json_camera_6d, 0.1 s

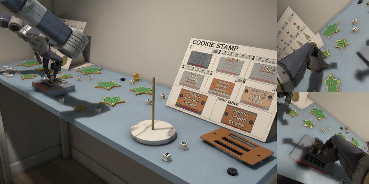R -406 -80 1392, -12 92 36, 71 -17 68, 3, tips 16 34 124, 16 59 125, 6 45 63, -10 42 56, -22 41 51. L -505 -169 1587, -1 93 38, -71 26 -65, 13, tips 15 -27 125, 16 -67 125, 7 -43 74, -10 -40 66, -21 -39 60. Base. Camera 473, 0 -94 -34
{"right": {"position": [-0.406, -0.080, 1.392], "rotation": [-0.693, -0.342, 0.634, 0.710, -0.173, 0.683], "gripper": 0.003, "thumb": [0.016, 0.034, 0.124], "index": [0.016, 0.059, 0.125], "middle": [0.006, 0.045, 0.063], "ring": [-0.010, 0.042, 0.056], "little": [-0.022, 0.041, 0.051]}, "left": {"position": [-0.505, -0.169, 1.587], "rotation": [0.702, 0.275, -0.657, -0.712, 0.261, -0.652], "gripper": 0.013, "thumb": [0.015, -0.027, 0.125], "index": [0.016, -0.067, 0.125], "middle": [0.007, -0.043, 0.074], "ring": [-0.010, -0.040, 0.066], "little": [-0.021, -0.039, 0.060]}, "base": [0.000, 0.000, 0.000]}

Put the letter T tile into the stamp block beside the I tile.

{"right": {"position": [-0.406, -0.077, 1.394], "rotation": [-0.691, -0.340, 0.638, 0.713, -0.175, 0.679], "gripper": 0.000, "thumb": [0.018, 0.050, 0.119], "index": [0.019, 0.044, 0.119], "middle": [0.006, 0.045, 0.063], "ring": [-0.010, 0.043, 0.056], "little": [-0.021, 0.041, 0.051]}, "left": {"position": [-0.505, -0.169, 1.587], "rotation": [0.702, 0.276, -0.656, -0.712, 0.260, -0.652], "gripper": 0.015, "thumb": [0.015, -0.025, 0.124], "index": [0.015, -0.069, 0.125], "middle": [0.006, -0.043, 0.074], "ring": [-0.010, -0.041, 0.065], "little": [-0.021, -0.039, 0.060]}, "base": [0.000, 0.000, 0.000]}
